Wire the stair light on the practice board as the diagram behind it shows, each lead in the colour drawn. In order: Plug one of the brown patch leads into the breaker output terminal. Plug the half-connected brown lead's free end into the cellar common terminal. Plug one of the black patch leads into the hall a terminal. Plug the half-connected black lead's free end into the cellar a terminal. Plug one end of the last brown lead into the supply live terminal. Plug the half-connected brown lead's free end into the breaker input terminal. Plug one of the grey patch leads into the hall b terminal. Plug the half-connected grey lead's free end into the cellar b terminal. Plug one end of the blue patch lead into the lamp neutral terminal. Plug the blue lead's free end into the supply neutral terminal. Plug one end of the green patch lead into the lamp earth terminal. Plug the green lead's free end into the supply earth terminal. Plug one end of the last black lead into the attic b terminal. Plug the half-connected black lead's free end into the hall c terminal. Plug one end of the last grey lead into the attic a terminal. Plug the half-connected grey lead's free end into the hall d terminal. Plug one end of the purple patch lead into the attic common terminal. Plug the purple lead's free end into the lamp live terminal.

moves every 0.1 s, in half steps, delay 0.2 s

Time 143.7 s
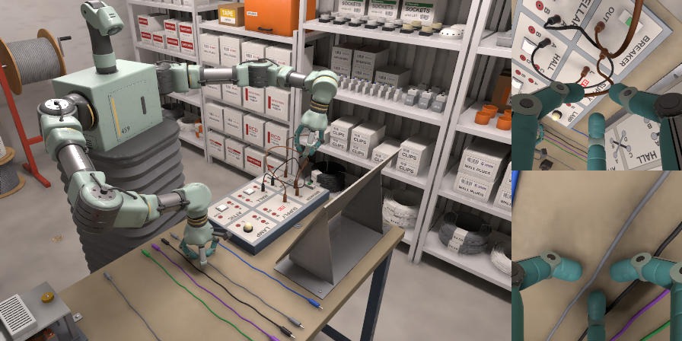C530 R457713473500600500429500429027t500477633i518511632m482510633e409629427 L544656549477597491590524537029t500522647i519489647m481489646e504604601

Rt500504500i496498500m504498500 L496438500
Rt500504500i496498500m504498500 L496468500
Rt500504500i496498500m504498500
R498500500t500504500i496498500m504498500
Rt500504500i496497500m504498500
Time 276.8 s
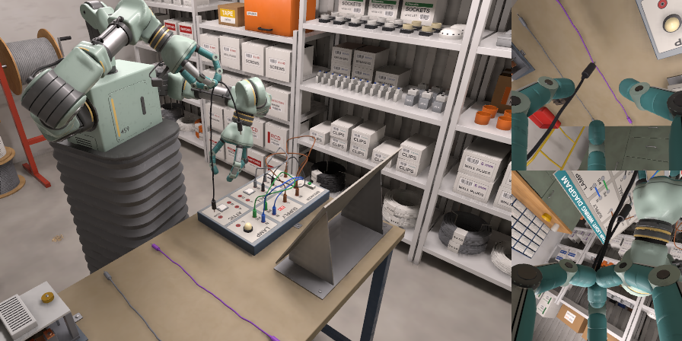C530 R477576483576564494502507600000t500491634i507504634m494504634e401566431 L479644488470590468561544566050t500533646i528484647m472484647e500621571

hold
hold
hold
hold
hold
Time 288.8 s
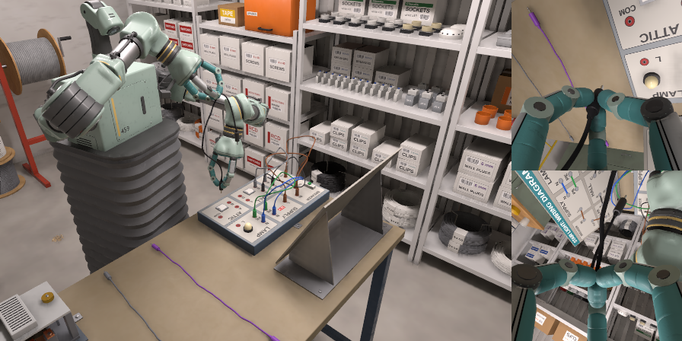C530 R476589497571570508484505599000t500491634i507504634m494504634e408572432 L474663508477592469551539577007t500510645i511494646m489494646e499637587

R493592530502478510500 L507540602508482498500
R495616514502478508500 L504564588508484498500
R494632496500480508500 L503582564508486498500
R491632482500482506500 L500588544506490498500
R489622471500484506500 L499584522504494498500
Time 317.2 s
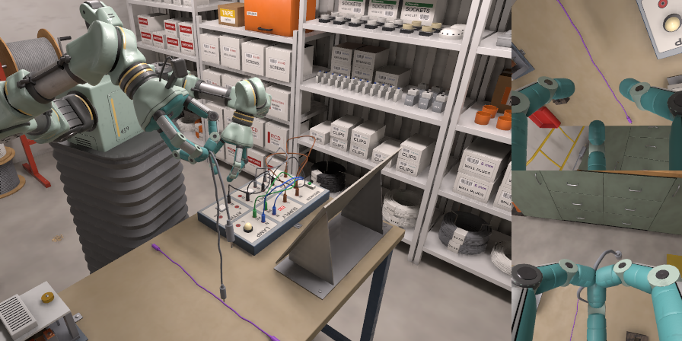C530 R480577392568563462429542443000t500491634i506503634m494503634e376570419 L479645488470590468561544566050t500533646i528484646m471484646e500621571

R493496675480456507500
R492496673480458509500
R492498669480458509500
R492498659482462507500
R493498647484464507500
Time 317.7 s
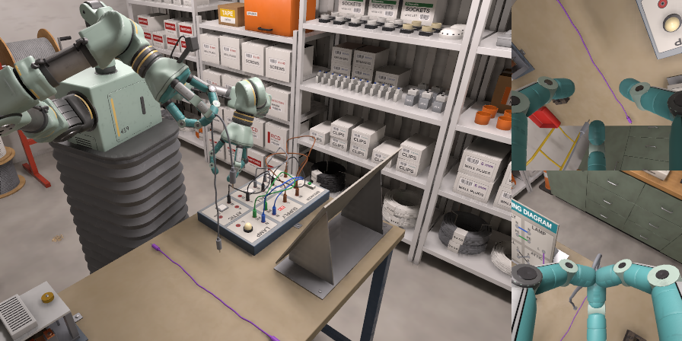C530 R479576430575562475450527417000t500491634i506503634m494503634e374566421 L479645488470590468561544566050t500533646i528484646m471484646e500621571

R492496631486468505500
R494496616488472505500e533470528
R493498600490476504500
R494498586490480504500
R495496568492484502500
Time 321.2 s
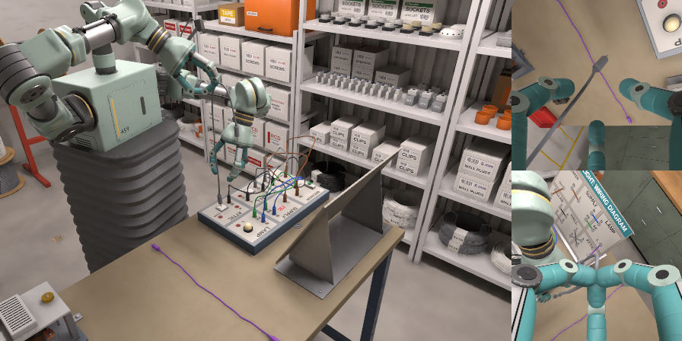C530 R476577479576564494487507401000t500491634i506503634m494503634e386554431 L479645488470590468561544566050t500533646i528484646m471484646e500621571

hold
hold
hold
hold
hold
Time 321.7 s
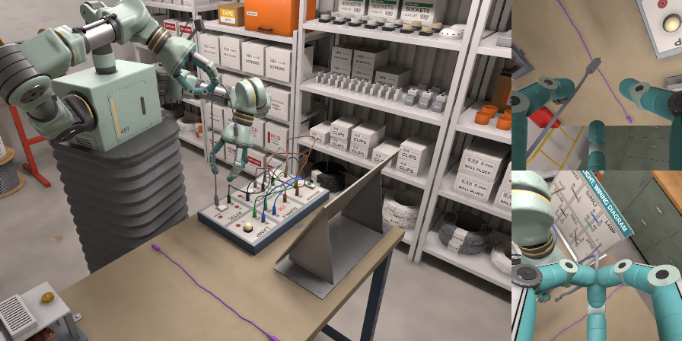C530 R476577479576564494487507401000t500491634i506503634m494503634e386554431 L479645488470590468561544566050t500533646i528484646m471484646e500621571

hold
hold
hold
hold
hold
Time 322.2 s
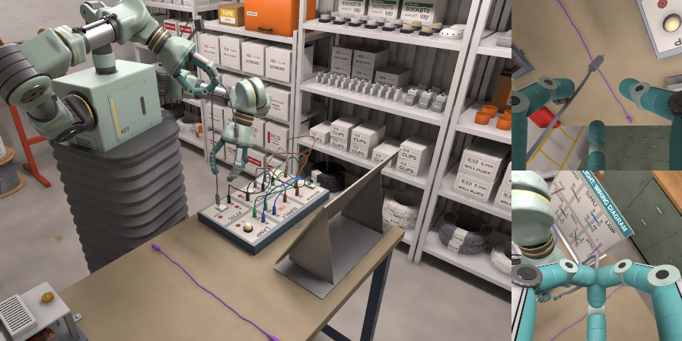C530 R476577479576564494487507401000t500491634i506503634m494503634e386554431 L479645488470590468561544566050t500533646i528484646m471484646e500621571

hold
hold
hold
hold
hold
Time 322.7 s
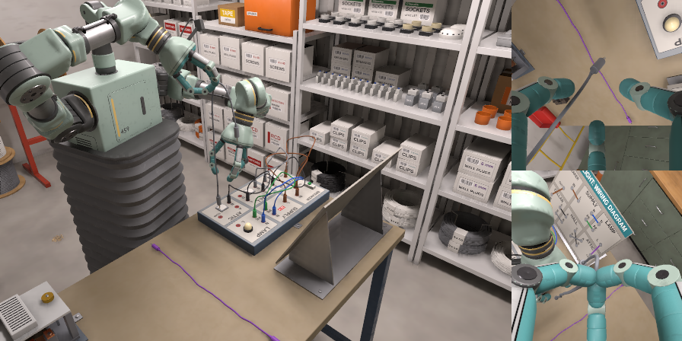C530 R476577479576564494487507401000t500491634i506503634m494503634e386554431 L479645488470590468561544566050t500533646i528484646m471484646e500621571

hold
hold
hold
hold
hold
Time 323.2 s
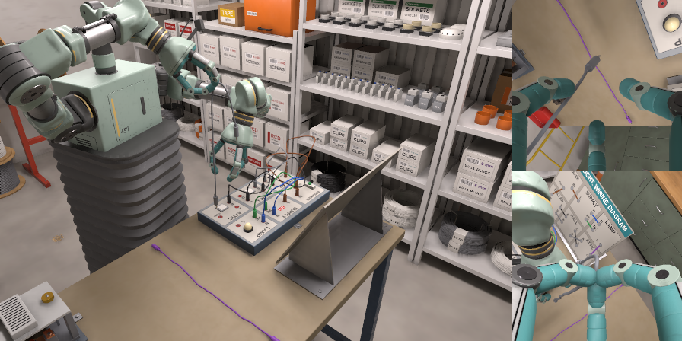C530 R476577479576564494487507401000t500491634i506503634m494503634e386554431 L479645488470590468561544566050t500533646i528484646m471484646e500621571

hold
hold
hold
hold
hold
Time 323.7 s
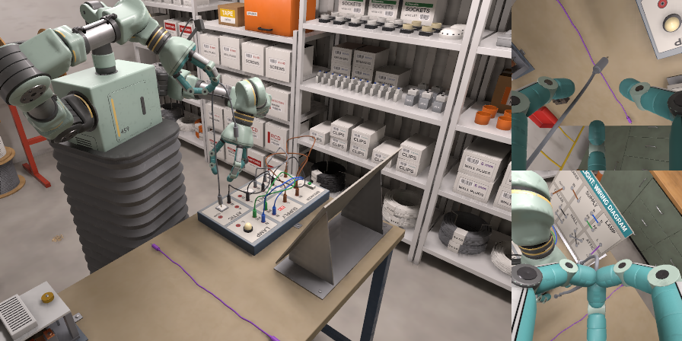C530 R476577479576564494487507401000t500491634i506503634m494503634e386554431 L479645488470590468561544566050t500533646i528484646m471484646e500621571

hold
hold
hold
hold
hold
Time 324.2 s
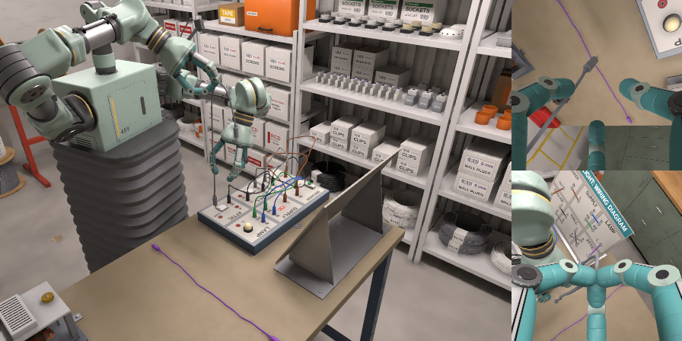C530 R476577479576564494487507401000t500491634i506503634m494503634e386554431 L479645488470590468561544566050t500533646i528484646m471484646e500621571

hold
hold
hold
hold
hold
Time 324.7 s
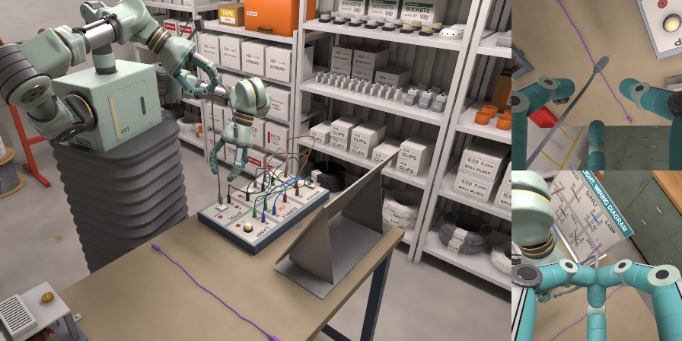C530 R476577479576564494487507401000t500491634i506503634m494503634e386554431 L479645488470590468561544566050t500533646i528484646m471484646e500621571

hold
hold
hold
hold
hold
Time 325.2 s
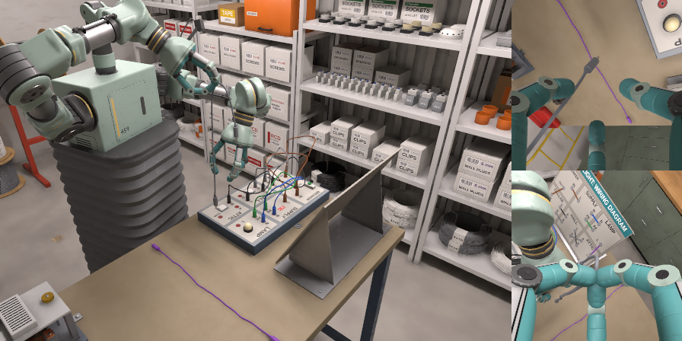C530 R476577479576564494487507401000t500491634i506503634m494503634e386554431 L479645488470590468561544566050t500533646i528484646m471484646e500621571

hold
hold
hold
hold
hold
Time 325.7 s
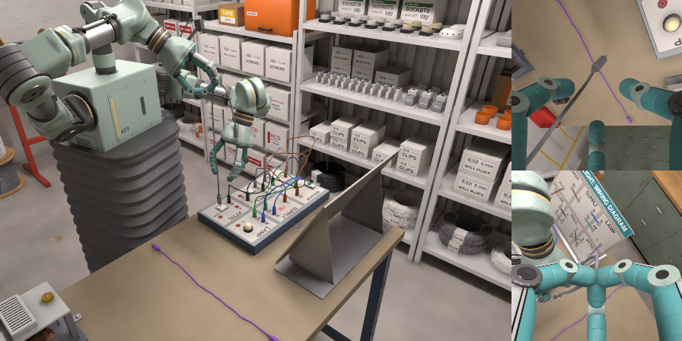C530 R476577479576564494487507401000t500491634i506503634m494503634e386554431 L479645488470590468561544566050t500533646i528484646m471484646e500621571

hold
hold
hold
hold
hold
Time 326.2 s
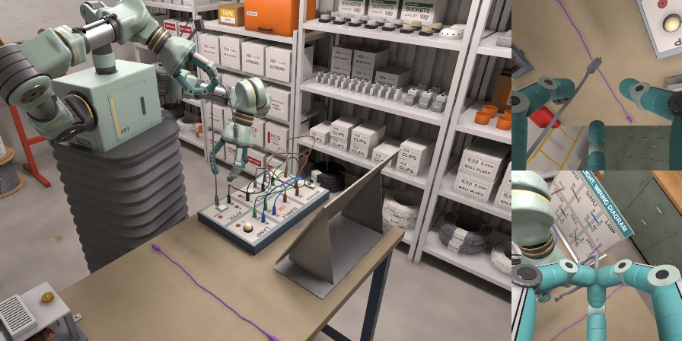C530 R476577479576564494487507401000t500491634i506503634m494503634e386554431 L479645488470590468561544566050t500533646i528484646m471484646e500621571

hold
L494508498t500496500i496502500m504502500
L488522497t500489500i490506500m510506500
L480542491t500489500m510506500
L475554489t500494500i496502500m505502500
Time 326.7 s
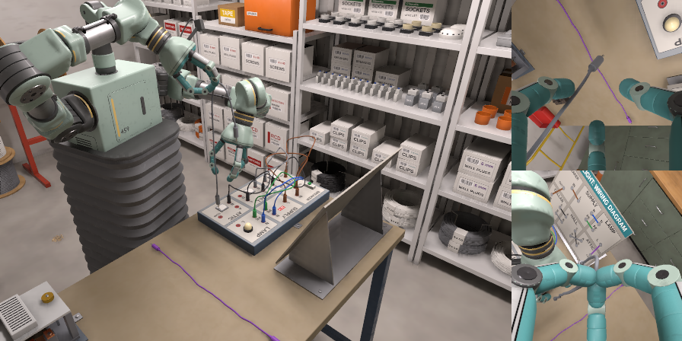C530 R476577479576564494487507401000t500491634i506503634m494503634e386554431 L479645488470590468561544566049t500532646i528484646m472484646e500622570

L471560487t500496499i495503498m505503498
L471560487t500497500i498501500m503501500
L475550489t500499499i498501499m502501499
L482536493t500496499i495503498m505503498
L488518499t500501500i501499500m499500500
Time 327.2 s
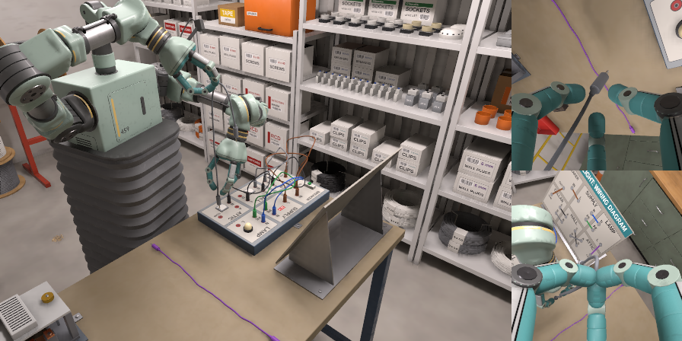C530 R476577479576564494487507401000t500491634i506503634m494503634e386554431 L474657485470590468561544566026t500521646i518490646m482490646e497630569

Lt500498500i498501500m503502500
Lt500496498i495503498m506503498
Lt500493497i491505496m509505496
Lt500502501i502499501m498499501
Lt500501501i501499501m499500501
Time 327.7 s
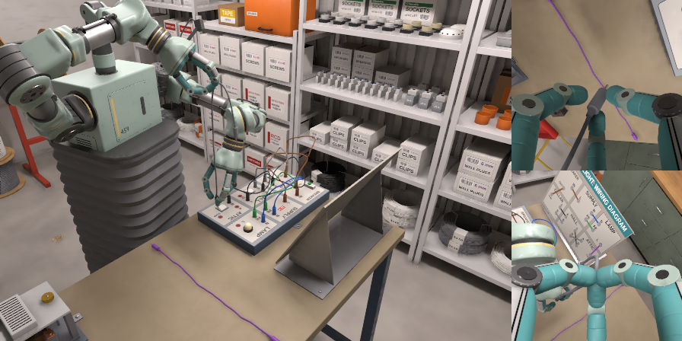C530 R476577479576564494487507401000t500491634i506503634m494503634e386554431 L472662484470590468561544566018t500518645i515491645m486492645e496634568

Lt500498500i497502499m504502499
Lt500494498i493504497m508504497
Lt500494498i493504497m507504497
hold
hold
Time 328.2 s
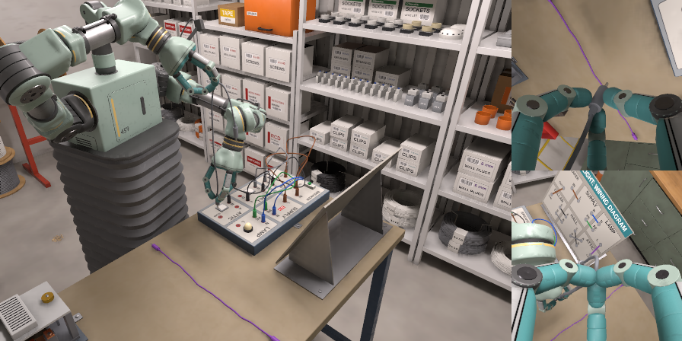C530 R476577479576564494487507401000t500491634i506503634m494503634e386554431 L472662484470590468561544566011t500515645i512493644m490494644e496634568

Lt500490495i487507493m513507492
Lt500485492i481511488m519510487
Lt500485492
Li482510488
hold
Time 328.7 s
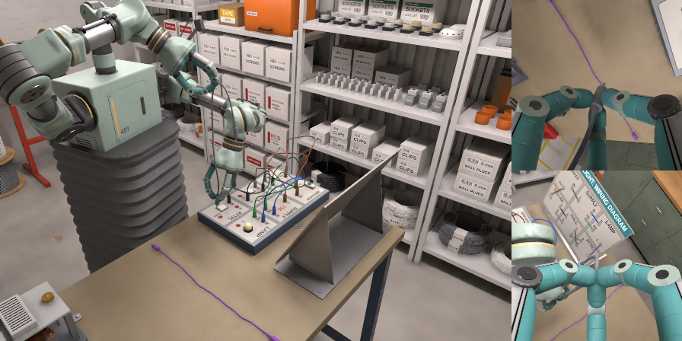C530 R476577479576564494487507401000t500491634i506503634m494503634e386554431 L472662484470590468561544566008t500513644i511494643m491495644e496634568

hold
R500510506498494502500 L503498518502496500500
R503522512496488504500 L508498538504488498500
R507536530496480506500 L515498569506478498500
R512542549496476506500 L521498595508470498500
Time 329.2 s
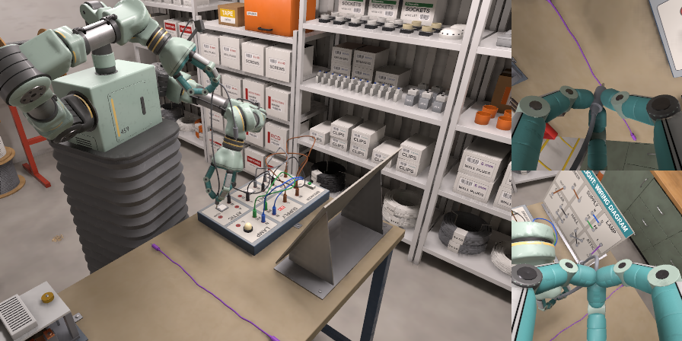C530 R476578479576565496489506401000t500491634i506503634m494503634e386554431 L472662485471590468560543567008t500513644i510494643m491495643e496634569

R517552563496472506500 L528498617510464496500
R519556567494470508500 L528498625512462495500
R517564561494468508500 L528504623512462495500e507508606
R517574551494468508500 L524514615512462497500
R512598535496468508500 L521538599512462495500
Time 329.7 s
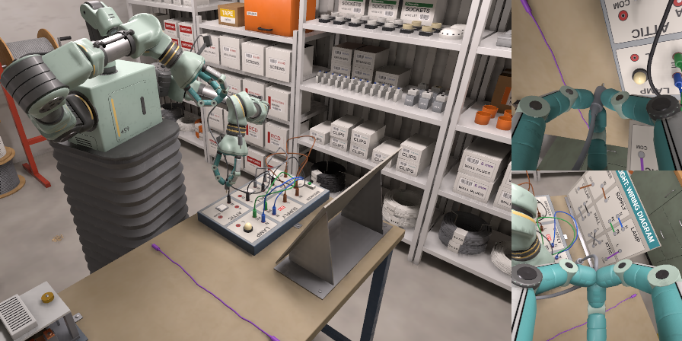C530 R480589491572569508509503400000t500491634i506503634m494503634e394559431 L478662508482593468542537583008t500513644i510494643m491495643e500635587

R507622518496470508500 L516562579512462495500t500485492i481511488m519510487
R502640498496470508500 L511584558512468497500
R497642482496472508500 L506592538508474498500
R493632472496476506500e498584466 L503586520506484498500
R491614470496480506500 L498576508
